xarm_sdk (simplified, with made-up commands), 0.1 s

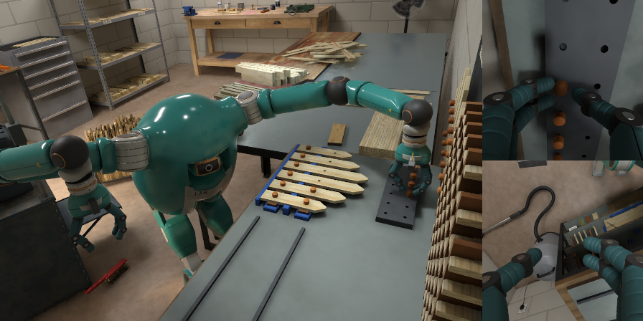R 333 -412 145, 0 0 -100, -4 100 0, 48, tips 0 -33 145, 12 32 147, -12 32 146. L 656 366 66, 5 3 -100, -91 -41 -6, 19, tips 0 19 145, 12 -18 146, -12 -17 146. Base. Camera 1058 -493 691, -71 49 -50, 61 79 -9
right.set_servo_cartesian([332.7, -411.9, 144.9, -180.0, 0.1, -177.8])
right.set_gripper_position(323)
right.move_thumb(0.0, -33.2, 145.4)
right.move_index(11.5, 31.7, 146.5)
right.move_middle(-11.5, 31.8, 146.5)
left.set_servo_cartesian([656.2, 365.5, 65.9, -176.8, 0.2, -65.8])
left.set_gripper_position(127)
left.move_thumb(0.0, 18.6, 145.0)
left.move_index(11.5, -17.5, 146.3)
left.move_middle(-11.5, -17.2, 146.2)
base.move(0.0, 0.0, 0.0)

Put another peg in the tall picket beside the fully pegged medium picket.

right.set_servo_cartesian([332.5, -411.8, 144.6, -180.0, 0.1, -177.8])
right.set_gripper_position(322)
right.move_thumb(0.0, -33.0, 145.4)
right.move_index(11.5, 31.0, 146.5)
right.move_middle(-11.5, 31.7, 146.5)
left.set_servo_cartesian([655.4, 365.0, 56.9, -176.6, 0.2, -65.8])
left.set_gripper_position(83)
left.move_thumb(0.0, 14.6, 145.0)
left.move_index(11.5, -13.5, 146.3)
left.move_middle(-11.5, -13.2, 146.2)
base.move(0.1, 0.0, 0.0)
